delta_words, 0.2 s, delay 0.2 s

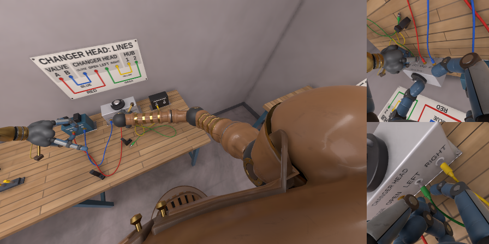R -424 753 573, -29 74 61, 32 67 -67, 0, tips 0 28 136, 20 0 179, 0 -24 92, -20 0 179. L -598 595 349, 39 79 48, -50 62 -61, 26, tips 0 23 163, 146 0 157, 0 -23 163, -146 0 158. Base. Camera 807, 0 81 58, 100 0 0

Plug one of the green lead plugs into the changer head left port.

R right 1 near 3t500506486i500500500m500502511r500500500 L right 0 open 1t500500500i499500501m500500500 B500500500
